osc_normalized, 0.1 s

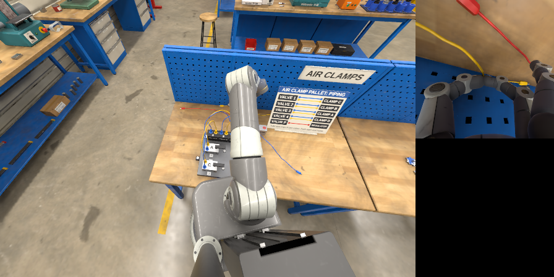R 748 -269 47, 36 10 -93, -7 99 8, 0, tips 0 -12 158, 30 97 175, 0 5 162, -30 93 177. Base. Camera 8 143 890, 51 -10 -85, -19 -98 0

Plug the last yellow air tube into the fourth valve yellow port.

[-0.018, 0.047, 0.081, 0.000, 0.000, 0.000, 1.00, 0.000, 0.000, 0.000, 0.000, 0.000, 0.000, 0.000, 0.000, 0.000, 0.000, 0.000, 0.000, 0.000, 0.000, 0.000]
